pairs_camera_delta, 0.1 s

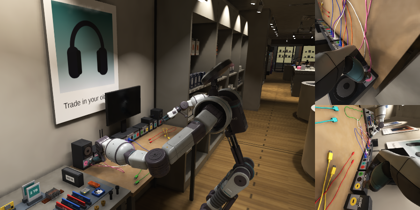R 61 162 2188, -69 56 45, -50 8 -86, 16, tips 21 33 153, 23 84 155, 9 54 92. L -471 413 1561, -81 53 25, -43 -25 -87, 0, tips 19 -45 153, 24 -72 156, 9 -56 78. Base. Camera 835, 1 -97 -24

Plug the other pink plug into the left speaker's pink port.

R: position x=+0 y=+0 z=+0 grip=+1 thumb thumb_x=+0 thumb_y=+0 thumb_z=+0 index index_x=+0 index_y=+0 index_z=+0 middle middle_x=+0 middle_y=+0 middle_z=+0 | L: position x=+0 y=+1 z=+1 rotation rx=+0.0 ry=+0.0 rz=-0.1 thumb thumb_x=+3 thumb_y=-9 thumb_z=-3 index index_x=+1 index_y=+10 index_z=-3 middle middle_x=+0 middle_y=+0 middle_z=+0
